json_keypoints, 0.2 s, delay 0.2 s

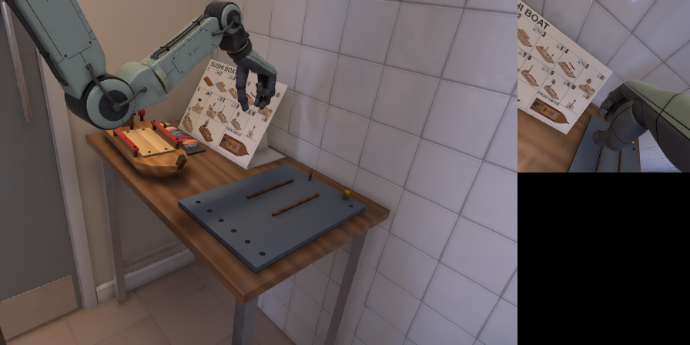R 614 272 1077, 4 1 -100, 95 31 4, 32, tips 19 30 149, 30 82 150, 9 82 150, -13 48 79. Base. Camera 230 -644 1372, 38 80 -46, 92 -37 10
{"arm": {"points": [608.7, 270.4, 1196.6, 588.8, 263.9, 1075.6, 638.4, 280.4, 1077.9], "thumb": [19.4, 30.3, 148.8], "index": [30.5, 81.8, 149.9], "middle": [8.6, 81.7, 150.0], "ring": [-13.4, 48.3, 79.4]}, "base": [0.0, 0.0, 0.000]}

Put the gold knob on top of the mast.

{"arm": {"points": [678.9, 200.6, 1181.4, 659.7, 194.0, 1060.3, 709.5, 210.3, 1062.8], "thumb": [19.5, 30.2, 148.8], "index": [30.4, 81.8, 149.9], "middle": [8.6, 81.8, 150.0], "ring": [-13.4, 48.5, 79.2]}, "base": [0.1, 0.0, 0.000]}
